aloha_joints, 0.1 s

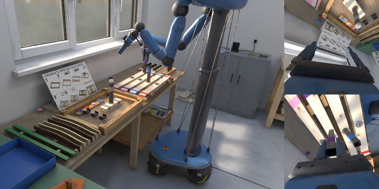R joints -30 26 78 0 -105 -58, 517 37 228, -1 -1 -100, -100 3 1, 30. L joints 40 1 140 0 -106 0, 386 475 401, 44 38 -82, -65 76 0, 94. Torso joints 829. Base. Camera -824 1576 790, 60 -68 -41, -73 -68 7
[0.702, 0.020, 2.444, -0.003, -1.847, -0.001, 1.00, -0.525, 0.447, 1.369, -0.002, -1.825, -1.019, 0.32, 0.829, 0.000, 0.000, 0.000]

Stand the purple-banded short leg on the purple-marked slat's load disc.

[0.701, 0.019, 2.446, -0.003, -1.847, -0.001, 1.00, -0.587, 0.496, 1.275, 0.003, -1.769, -1.252, 0.00, 0.829, 0.000, 0.000, 0.000]
